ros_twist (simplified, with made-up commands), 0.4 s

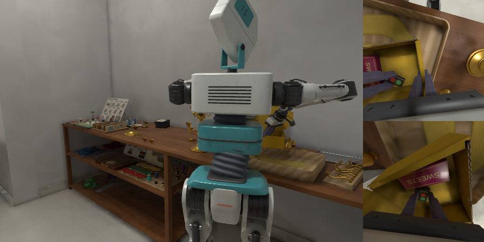R 501 -177 116, 32 42 -85, -79 61 0, 35. L 501 -60 125, 4 0 -100, 5 100 0, 9. Base. Camera -1013 -67 483, 95 26 -17, 27 -96 0

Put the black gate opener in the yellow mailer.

right_twist: {linear: {x: 0.000, y: 0.000, z: -0.002}, angular: {x: 0.00, y: 0.00, z: 0.01}}
right_gripper: {position: 0.050}
left_twist: {linear: {x: 0.000, y: 0.000, z: 0.000}, angular: {x: 0.00, y: 0.00, z: 0.00}}
left_gripper: {position: 0.000}
cmd_vel: {linear: {x: 0.000, y: 0.000}, angular: {z: 0.000}}
